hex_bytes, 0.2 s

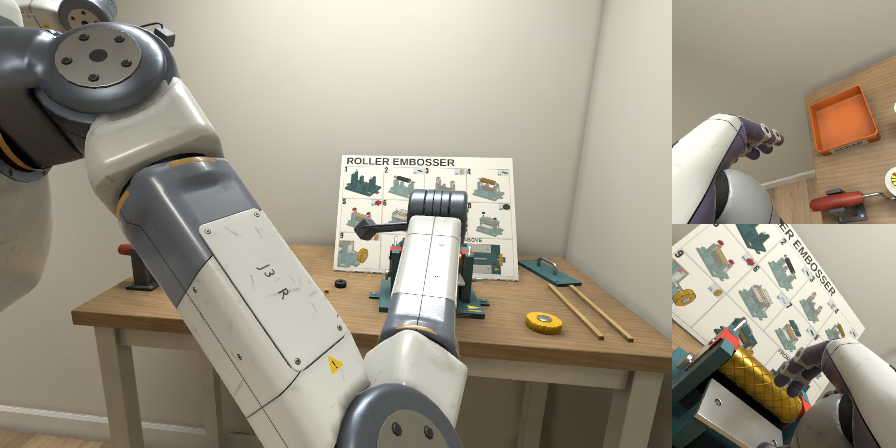R 181 227 672, 27 85 45, 12 -49 86, 51, tips 15 14 124, 24 81 126, 7 79 125, -10 42 58, -22 41 52. L -376 29 760, 0 100 0, 16 0 -99, 96, tips 15 12 123, 21 -106 124, 4 -106 125, -13 -107 122, -28 -104 102. Base. Camera 335, 0 24 97, 100 -1 0

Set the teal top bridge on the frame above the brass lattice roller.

7DC84E75587D80C7DC7B48008008008008008008008008008017FB81A80C7EF81D800800800800800800000800800800800800800800800800800800800800800800800800800
